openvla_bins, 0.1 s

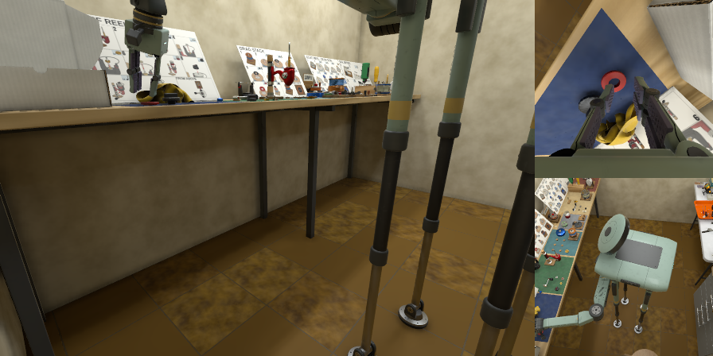R -322 -240 698, -29 80 52, -96 -27 -13, 32. Base. Camera 802, -2 -95 -30

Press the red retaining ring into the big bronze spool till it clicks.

129 127 129 118 147 126 67 128 128 128
